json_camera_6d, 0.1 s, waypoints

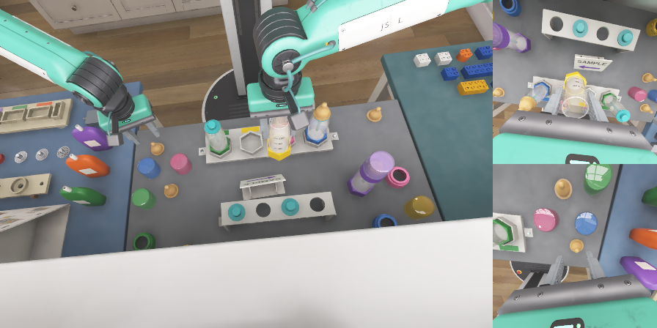R -263 -74 691, 10 38 92, -93 36 -5, 44. L 68 -70 555, 10 48 87, -99 10 5, 47. Base. Camera 672, -9 -38 -92
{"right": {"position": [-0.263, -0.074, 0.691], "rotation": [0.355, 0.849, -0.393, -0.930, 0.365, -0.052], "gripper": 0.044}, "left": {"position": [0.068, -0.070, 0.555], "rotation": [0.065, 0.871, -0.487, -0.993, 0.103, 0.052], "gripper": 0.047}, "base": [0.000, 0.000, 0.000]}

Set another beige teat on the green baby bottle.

{"right": {"position": [-0.269, -0.070, 0.708], "rotation": [0.353, 0.848, -0.395, -0.930, 0.363, -0.052], "gripper": 0.044}, "left": {"position": [0.003, -0.099, 0.632], "rotation": [0.166, 0.899, -0.405, -0.982, 0.187, 0.014], "gripper": 0.041}, "base": [0.000, 0.000, -0.001]}
